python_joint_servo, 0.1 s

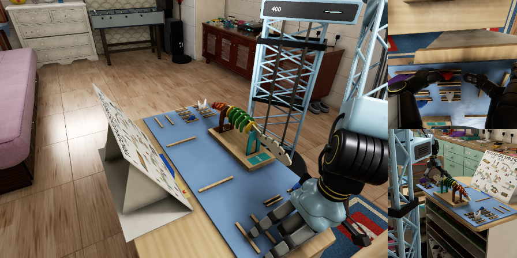R joints -27 83 -21 58 23 50 47, 833 207 807, -9 -11 -99, 75 -66 0, 44, tips 0 -35 158, 30 124 157, 0 32 160, -30 124 157. Torso joints 728. Base. Camera 1263 129 1348, -74 -38 -56, -46 89 -1
arm.servo_j([-0.468, 1.449, -0.369, 1.013, 0.402, 0.866, 0.827])
arm.gripper.move(0.044)
arm.move_thumb(0.000, -0.035, 0.158)
arm.move_index(0.030, 0.124, 0.157)
arm.move_middle(0.000, 0.032, 0.160)
arm.move_ring(-0.030, 0.124, 0.157)
torso.move(0.728)
base.move(0.000, 0.000, 0.000)

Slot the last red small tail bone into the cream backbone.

arm.servo_j([-0.468, 1.449, -0.369, 1.014, 0.402, 0.863, 0.826])
arm.gripper.move(0.042)
arm.move_index(0.030, 0.124, 0.158)
arm.move_middle(0.000, 0.029, 0.159)
